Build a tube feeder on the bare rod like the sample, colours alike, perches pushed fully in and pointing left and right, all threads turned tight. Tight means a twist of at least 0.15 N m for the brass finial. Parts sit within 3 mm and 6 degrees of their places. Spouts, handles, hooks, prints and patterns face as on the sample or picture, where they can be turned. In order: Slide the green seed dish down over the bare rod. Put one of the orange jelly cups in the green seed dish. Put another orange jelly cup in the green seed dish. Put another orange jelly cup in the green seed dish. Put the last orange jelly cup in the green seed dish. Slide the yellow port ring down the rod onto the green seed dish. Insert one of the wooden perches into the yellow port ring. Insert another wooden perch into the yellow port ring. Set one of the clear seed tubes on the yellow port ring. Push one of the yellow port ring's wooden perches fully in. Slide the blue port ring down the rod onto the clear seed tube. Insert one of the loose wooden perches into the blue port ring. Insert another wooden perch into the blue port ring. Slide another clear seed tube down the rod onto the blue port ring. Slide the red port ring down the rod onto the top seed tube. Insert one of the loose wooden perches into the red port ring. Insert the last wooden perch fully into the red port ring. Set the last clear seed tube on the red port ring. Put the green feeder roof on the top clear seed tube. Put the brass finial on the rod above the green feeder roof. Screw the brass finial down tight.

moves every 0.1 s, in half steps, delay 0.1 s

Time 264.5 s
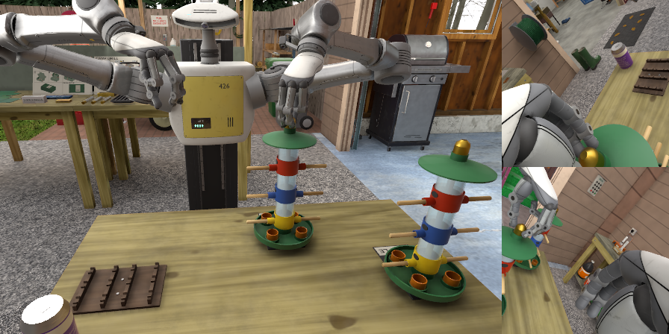C524 R455534408522597486582474449037t514524634i526578635m507578636r489543571e338507451 L522547420500600500547500589018t516467633i525433635m507433635r489457571e604522492

L501498502500586500500t504463483i497520492m499518491r500500497
L501498502500604500500t504465484r500500497
L498496501500608500500t504465484m500518492r500500497
L498496501502610499500t503466484i497519492r500500497
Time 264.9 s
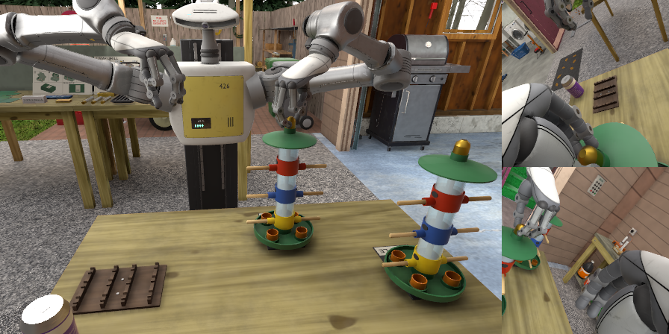C524 R455534408522597486582474449037t514524634i526578635m507578636r489543571e338507451 L522547420500600499593500537014t516465633i526433635m507435634r489457567e602528486

L496496505503604500500t504465483i497521492r500499497
L497496510502566499500t503467485i496520492m498513494r500499497
L499496513502526499500t503469486i496520492m499509495r500499497
Lt502473489i496518494m499505497
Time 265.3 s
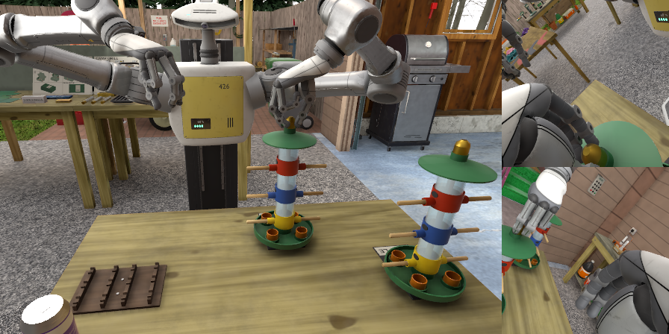C524 R455534407522597486582474449037t514524634i526578635m507578636r489543571e338507451 L522547419499600500599501488012t516465633i526432635m506440633r489456563e596532475

Lt502475490i497516495m500506496r500499498
Lt502481493i497511496m500505497
L498496511499498498500t500493498i500504499m500502499r500500501
L498496511499496498500t500501500i501500500m501500500
L500496510500494497500m500499500
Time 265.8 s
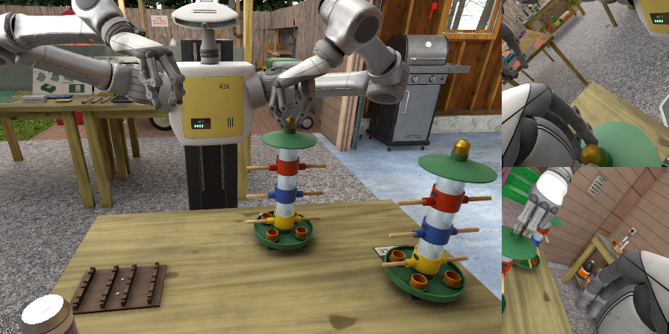C524 R455534408522597486582474449037t514524634i526578635m507578636r489543571e338507451 L522547419499600499599501488014t516466633i526432635m506440633r489455562e596532475

L500496510502494499500i500499500
L501498509500494500500t500499499i500498499m500500499
L502498506500488500500t500500499i500496500m500498499e506494508
L501498504502452499500t500503500i500496500m501493500r500501502
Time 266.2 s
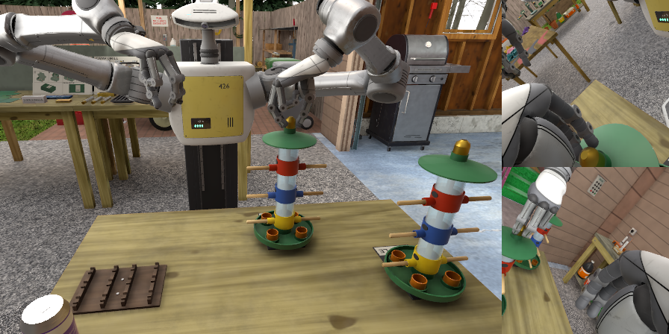C524 R455534408522597486582474449037t514524634i526578635m507578636r489543571e338507451 L522547420499600500600501494020t516469633i527430635m505436634r489455562e597532477

L501498504500416497500m501491500r500501505
L502498506499400498500t499503501i499499500m501492501r500501506
L501498504498396501500t500501501m501497501r500500506
L498498501498394501500m500500501r500500504
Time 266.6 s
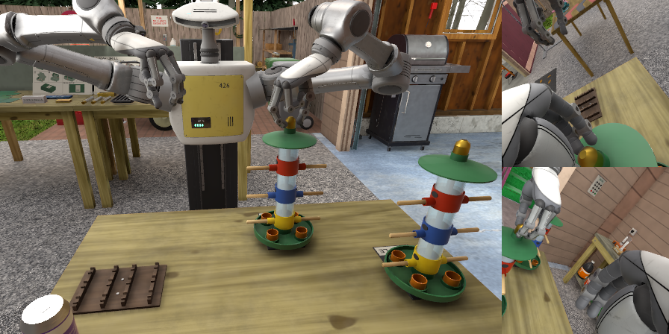C524 R455534408522597486582474450037t514524634i526578635m507578636r489543571e338507451 L522547420501600501586499551029t515472634i526427635m507427634r489456568e603525490

L498498501498400501500t500498500i500501500m500500501
L498498501496434501500t501495500i500504500m500503500
L500498503496472501500t501495500i500505500m500505500
Lt501496500i500505500m500505500
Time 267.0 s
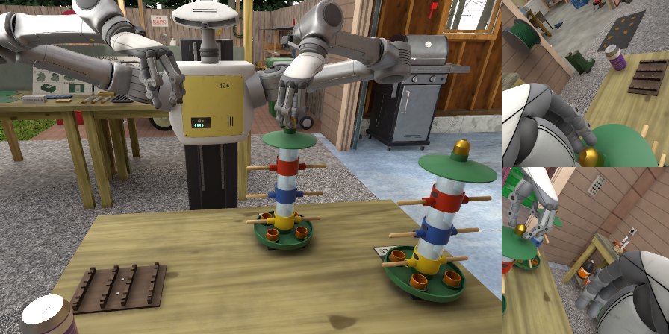C524 R455534408522597486582474449037t514524634i526578635m507578636r489543571e338507451 L522547420500600500544500590024t515469634i526430635m507429635r489456571e604521492

L500498503500502500500t500501500i500505500m500505500
Lt500499500i500501500m500500499
L498498501500512500500t501484495i499507497m500506497r500500499
L500500503500548500500t503469488i497514494m499513494r500500497
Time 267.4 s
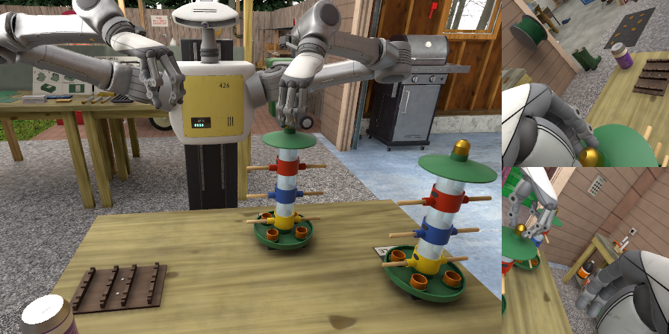C524 R455534408522597486582474449037t514524634i526578635m507578636r489543571e338507451 L522547420500600500547500588018t516467634i526433635m507433634r489456571e604521492

L501498502500586500500t505460481i497519492m499517492
L501498502500604500500t504462482r500500497
L498496501500608500500t504463483i497519493m500517492r500500497
L497496502502610499500t504464483i496520492r500500497
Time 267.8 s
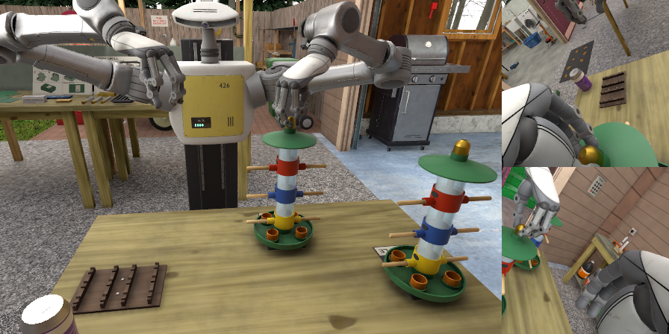C524 R455534408522597486582474449037t514524634i526578635m507578636r489543571e338507451 L523547420500600499589500546014t516463633i527433635m505435634r489456567e602527486

L493496507502604499500t503466484m500513494r500500497e453524420
L493496510500566500500t502471486i497519493m501507496r500499497e466508448
L495496513502526499500t502474489i497517494m501501499r500499497e484504477
Lt501477491i498515495m501497501r500499497
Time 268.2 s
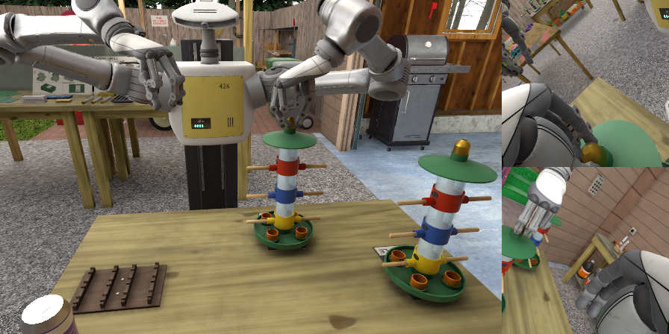C524 R455534407522597486582474449037t514524634i526578635m507578636r489543571e338507451 L522547418499600499599500489011t516464633i526431635m506442632r489455563e596530476

L499496516t502478492i498514496m500501499r500499498
Lt501484494i499510497m500501499
L498494514t500494498i500504499r500500501
L498494514500500500500t500500499i500500499m501500500
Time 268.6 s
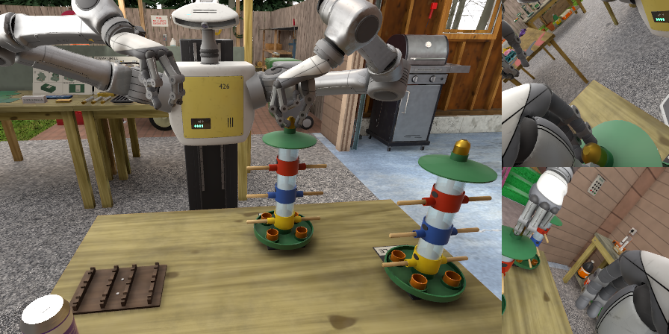C524 R455534407522597486582474449037t514524634i526578635m507578636r489543571e338507451 L522547418500600500599500489013t516465634i525430636m506441632r489455561e596530476

Lt500499500i500499500m500499500
L500490514502500499500t500499500
L500478514t500499500i500499500m500498500
L500464514t500501500i500497500m501497500
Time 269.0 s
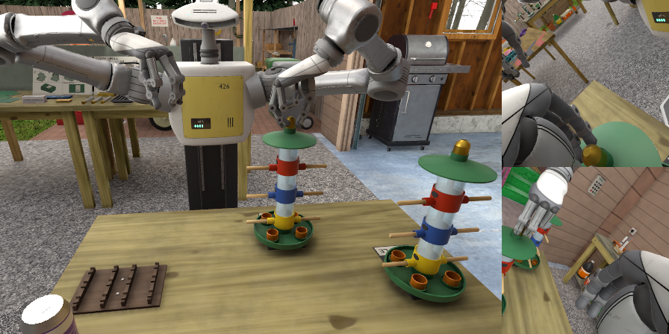C524 R455534408522597486582474449037t514524634i526578635m507578636r489543571e338507451 L522545419500600500599500489018t516467634i525429636m505437633r489455562e596530476

L509452516500496500500t499506499i500494500m501492500r500501503
L523448518500490500500t498510500i500491500m501486501r500501506
L548458537500482500500t498511500i500490500m501484502r500501506
L569472556500476500500t498511501i500490500m500487502r500501505
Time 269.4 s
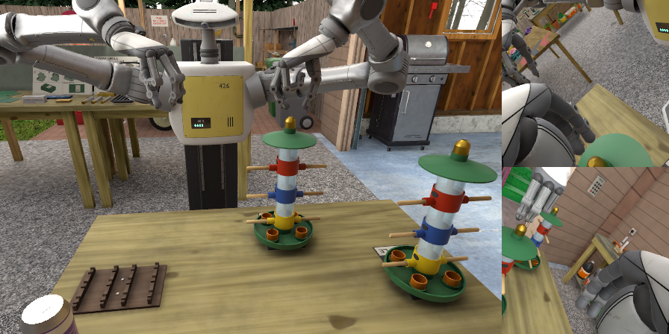C524 R455534408522597486582474450037t514524634i526578635m507578636r489543571e338507451 L527536424500600500600500496039t514476634i525419636m507423634r489456567e599525482

L582478567500472500500t498510500i500490500m500489501r500501503e551482604
L583480569502470499500t498511500i500489500m500489501r500500502
L580480568502470499500t499509500i500491500m500490500
L577482563502470499500t499506500i500496500r500500501
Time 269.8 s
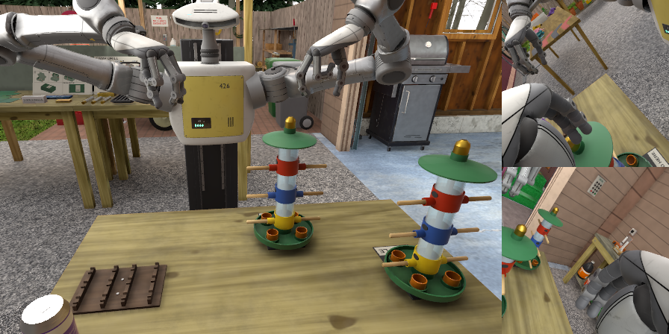C524 R455534408522597486582474450037t514524634i526578635m507578636r489543571e338507451 L547531440500600499598500521068t512490634i525405636m507408635r489457571e609521506

L560484551502476499500
L543488536502484499500i500502500
L521494519
L505498507500498500500
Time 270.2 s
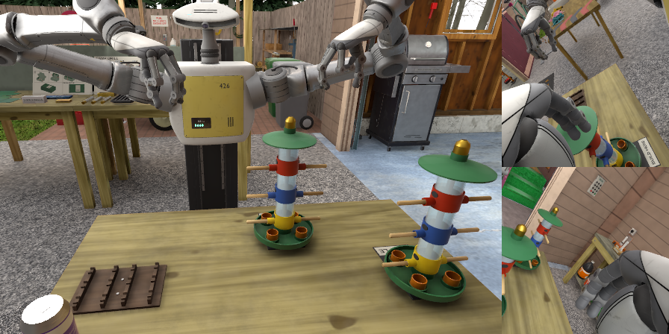C524 R455534408522597486582474449037t514524634i526578635m507578636r489543571e338507451 L556529446500600500595500531069t512492634i525406636m507406635r489457571e612519521

L498498501
hold
hold
hold
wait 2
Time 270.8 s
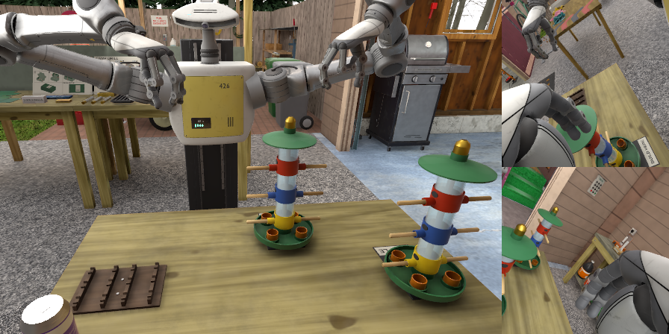C524 R455534408522597486582474449037t514524634i526578635m507578636r489543571e338507451 L556529446500600500595500531069t512492634i525407636m507406635r489457571e612519521

L497498502
hold
hold
hold
hold
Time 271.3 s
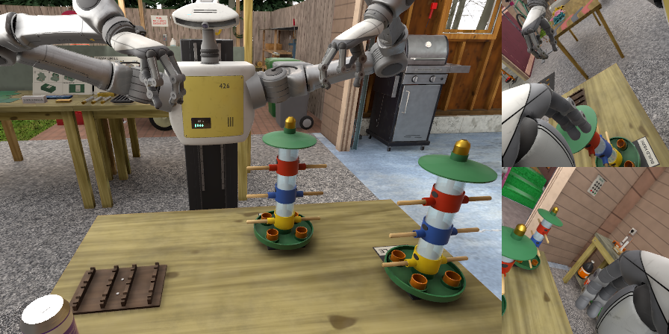C524 R455534408522597486582474449037t514524634i526578635m507578636r489543571e338507451 L555529446500600500595500531069t512492634i525407636m507406635r489457571e612519521

hold
hold
hold
hold
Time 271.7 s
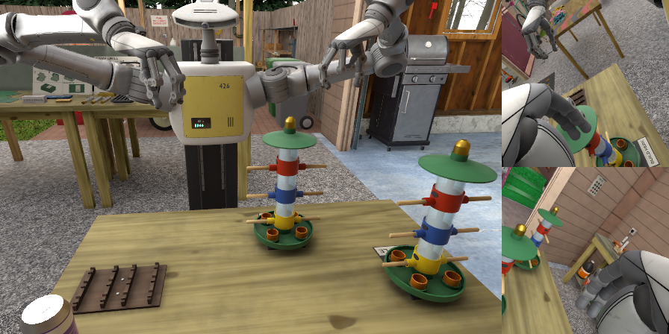C524 R455534408522597486582474449037t514524634i526578635m507578636r489543571e338507451 L555529446500600500595500531069t512492634i525407636m507406635r489457571e612519521

done
